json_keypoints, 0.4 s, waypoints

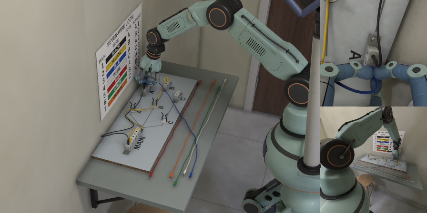R 624 -170 53, 22 0 -98, 95 -25 21, 3, tips 0 -9 130, 7 5 131, -7 9 133. Base. Camera -9 1444 1254, 26 -75 -61, -94 -34 2
{"arm": {"points": [597.9, -170.4, 170.0, 613.4, -167.3, 50.5, 635.4, -173.1, 55.4], "thumb": [0.0, -8.9, 129.8], "index": [6.9, 5.2, 130.7], "middle": [-7.1, 8.7, 132.5]}, "base": [0.0, 0.0, 0.000]}

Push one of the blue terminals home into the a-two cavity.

{"arm": {"points": [599.1, -171.1, 170.3, 611.9, -166.9, 50.3, 636.9, -173.5, 55.6], "thumb": [0.0, 5.7, 120.6], "index": [-11.3, -6.9, 113.2], "middle": [12.7, -7.5, 112.1]}}
